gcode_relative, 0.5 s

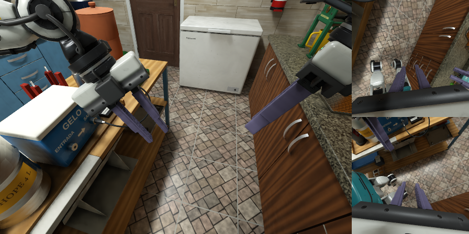R 356 -195 297, 11 36 -93, 66 -72 -20, 33. L 388 20 253, -12 -48 -87, 25 -86 44, 33. Base. Head -5 44. Camera 151 -8 526, 72 -6 -70, -9 -100 0

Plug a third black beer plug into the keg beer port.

M100 (base) -140.4 3.8 -2.4
